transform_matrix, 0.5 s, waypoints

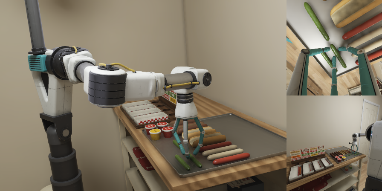R 244 -543 25, 0 0 -100, 2 -100 0, 33, tips 0 -23 199, 20 12 200, -20 11 200. Base. Camera -560 -1188 504, 66 71 -23, 71 -69 -10
matrix: 1.000 0.016 -0.002 0.244 0.016 -1.000 -0.002 -0.543 -0.002 0.002 -1.000 0.025; gripper: 0.033; thumb: 0.000 -0.023 0.199; index: 0.020 0.012 0.200; middle: -0.020 0.011 0.200
base: 0.000 0.000 0.000

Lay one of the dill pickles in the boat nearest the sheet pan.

matrix: 1.000 0.016 0.001 0.244 0.016 -1.000 -0.002 -0.543 0.001 0.002 -1.000 0.017; gripper: 0.026; thumb: 0.000 -0.017 0.199; index: 0.016 0.009 0.200; middle: -0.016 0.009 0.200
